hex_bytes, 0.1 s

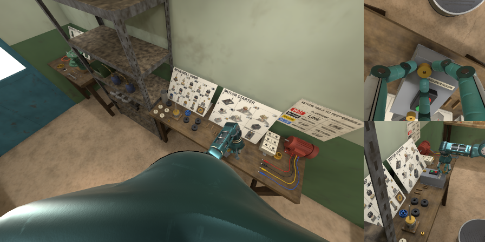R 328 825 270, -1 100 0, -79 -1 61, 32, tips 0 -24 152, 21 12 153, -21 12 152. Base. Camera 926, 0 86 52, 100 0 0

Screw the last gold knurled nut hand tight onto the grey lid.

7FE7FE8047F7809543C9A800800800800800800800800800800800800
